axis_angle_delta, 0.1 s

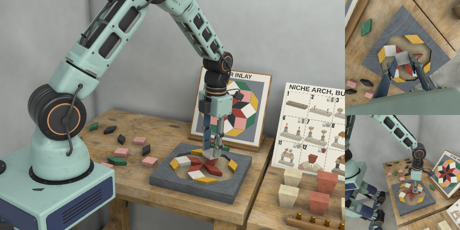R 504 -154 87, 0 0 -100, -38 -93 0, 40. Base. Camera -520 -667 652, 78 51 -37, 55 -83 2

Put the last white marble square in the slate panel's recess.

position: -1.0 -4.0 -0.5; rotation: 0.00 0.00 -1.00 7.0; gripper: 3.7
base: 0.0 0.0 0.0
